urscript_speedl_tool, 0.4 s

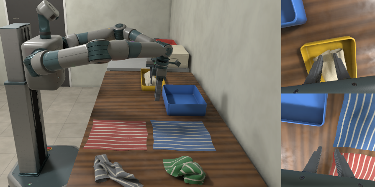R 101 548 1318, -9 100 0, 0 0 -100, 40. L 113 622 1776, 0 100 10, -100 0 0, 32. Base. Camera 676, 1 37 93, 100 -2 0

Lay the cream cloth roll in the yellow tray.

speedl(in_tool([0.000, 0.000, 0.000, 0.00, 0.00, 0.00]), a=5) # right
rq_move(176) # right
speedl(in_tool([0.005, -0.004, 0.022, 0.00, 0.00, -0.02]), a=5) # left
rq_move(190) # left
set_base([0.000, 0.000, 0.000])
